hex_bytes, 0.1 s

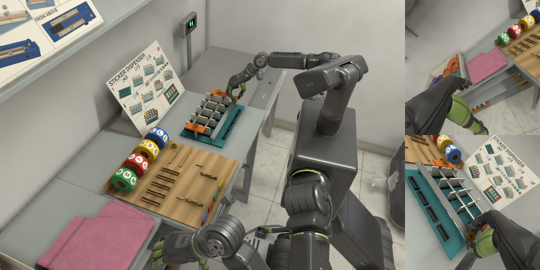R 167 944 1297, 0 100 0, -100 0 -1, 16, tips 15 33 124, 25 63 126, 6 65 125, -10 41 57, -22 41 51. L -48 772 378, 1 100 0, 95 -1 -31, 96, tips 15 12 123, 21 -106 124, 4 -106 125, -13 -107 122, -28 -104 102. Base. Camera 1792, 0 68 73, 100 0 0

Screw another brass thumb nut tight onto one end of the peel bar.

80B7FA8048158039C2FC0800800800800800800800800800800800800800800800800800800800800800000800800800800800800800800800800800800800800800800800800
